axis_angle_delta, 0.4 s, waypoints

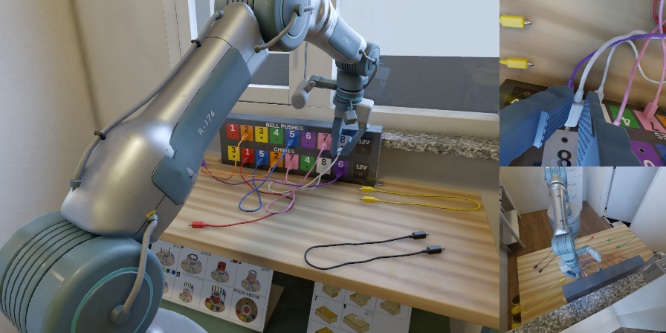R 744 90 115, 9 18 -98, -30 94 14, 11. Base. Camera -60 -317 460, 68 61 -40, 66 -75 -3

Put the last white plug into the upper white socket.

position: 1.1 0.3 -0.1; rotation: -0.02 0.07 1.00 0.8; gripper: 0.0
base: 0.0 0.0 0.0
